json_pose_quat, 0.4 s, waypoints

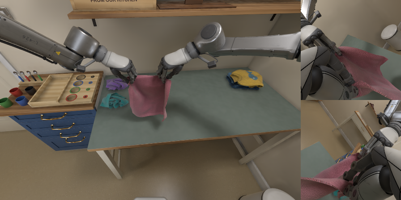R 612 -71 1093, 25 20 -95, -24 96 14, 0, tips 19 50 132, 31 61 136, 6 62 136, -12 55 131. L 602 102 1085, 25 -18 -95, 16 98 -14, 0, tips 19 -49 131, 19 -65 136, 6 -60 135, -11 -56 132. Base. Head 0 46. Camera 137 0 1442, 69 0 -72, 0 -100 0
{"right": {"position": [0.612, -0.071, 1.093], "rotation": [0.136, -0.109, 0.981, 0.089], "gripper": 0.000, "thumb": [0.019, 0.050, 0.132], "index": [0.031, 0.061, 0.136], "middle": [0.006, 0.062, 0.136], "ring": [-0.012, 0.055, 0.131]}, "left": {"position": [0.602, 0.102, 1.085], "rotation": [0.132, 0.070, 0.986, -0.080], "gripper": 0.000, "thumb": [0.019, -0.049, 0.131], "index": [0.019, -0.065, 0.136], "middle": [0.006, -0.060, 0.135], "ring": [-0.011, -0.056, 0.132]}, "base": [0.000, 0.000, 0.000], "head": [0.001, 0.801]}

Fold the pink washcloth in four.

{"right": {"position": [0.615, -0.092, 1.103], "rotation": [0.140, -0.101, 0.981, 0.088], "thumb": [0.022, 0.079, 0.115], "index": [0.021, 0.039, 0.125], "middle": [0.006, 0.050, 0.129]}, "left": {"position": [0.615, 0.087, 1.098], "rotation": [0.138, 0.097, 0.982, -0.083], "thumb": [0.021, -0.077, 0.116], "index": [0.022, -0.040, 0.126], "middle": [0.006, -0.050, 0.129]}, "base": [0.001, 0.000, 0.000], "head": [0.006, 0.793]}
